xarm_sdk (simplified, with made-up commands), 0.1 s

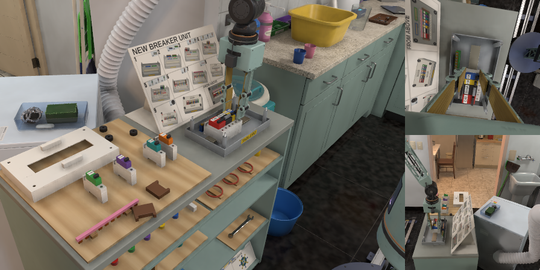R 679 138 917, 0 0 -100, -100 0 0, 43. Base. Camera 84 1038 1511, 52 -65 -55, -75 -65 6
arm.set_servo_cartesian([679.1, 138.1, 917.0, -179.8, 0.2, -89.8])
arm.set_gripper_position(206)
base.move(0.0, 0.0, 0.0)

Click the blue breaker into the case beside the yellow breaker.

arm.set_servo_cartesian([679.2, 138.2, 917.0, -179.9, 0.1, -89.9])
arm.set_gripper_position(270)
base.move(0.0, -0.2, 0.0)
